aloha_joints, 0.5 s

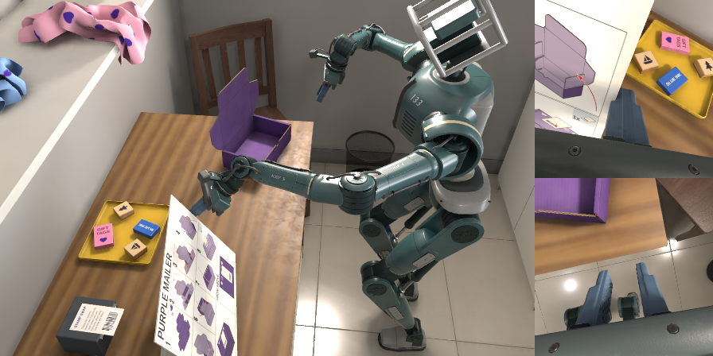R joints 73 57 -57 132 76 -103 68, 398 -216 1002, 34 0 -94, -1 -100 0, 28. L joints 95 43 -101 65 55 -52 60, 722 392 995, 71 28 -64, 37 -93 0, 0. Torso joints 363. Base. Camera 374 1310 2009, 11 -73 -68, -99 -12 -2
[1.658, 0.749, -1.766, 1.143, 0.951, -0.910, 1.053, 0.00, 1.272, 0.997, -0.999, 2.308, 1.323, -1.797, 1.190, 0.26, 0.363, 0.000, 0.000, 0.000]

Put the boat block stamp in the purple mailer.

[1.644, 0.866, -1.740, 1.099, 1.028, -0.825, 0.882, 0.00, 1.273, 0.996, -0.999, 2.308, 1.323, -1.798, 1.191, 0.26, 0.363, 0.000, 0.000, 0.000]
